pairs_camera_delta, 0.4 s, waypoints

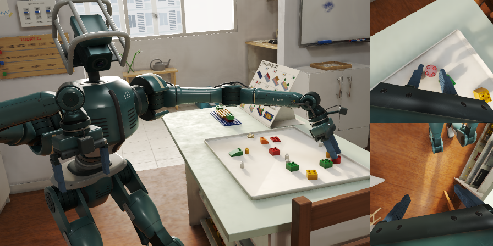R -249 136 859, 7 95 31, 72 -26 65, 110. L 540 108 1236, 44 90 0, -58 29 -76, 40. Base. Camera 558, -7 -95 -31

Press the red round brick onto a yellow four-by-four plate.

R: position x=+0 y=+0 z=+0 | L: position x=+1 y=+12 z=+5 | base forward=+0 left=+0 turn_left=+0.0
